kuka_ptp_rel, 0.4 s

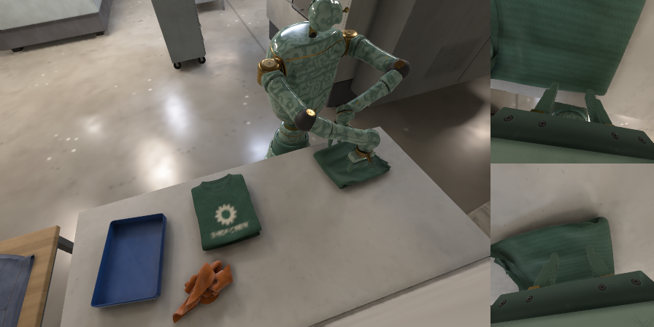R joints 87 9 -105 66 -116 85 45, 535 -42 898, 1 0 -100, -19 -98 -1, 50. L joints 95 7 -117 105 103 -75 109, 355 -5 896, 1 -1 -100, -19 -98 1, 50. Torso joints 369. Base. Camera 880 -790 1853, -55 25 -79, 50 86 -7

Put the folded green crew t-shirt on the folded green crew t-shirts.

R: PTP_REL {A1 -0.51, A2 10.02, A3 -1.18, A4 8.59, A5 -1.34, A6 -2.75, A7 0.19}
R: GRIP(44.2)
L: PTP_REL {A1 -3.74, A2 -11.51, A3 1.37, A4 -12.76, A5 2.86, A6 -1.13, A7 -0.66}
L: GRIP(44.2)
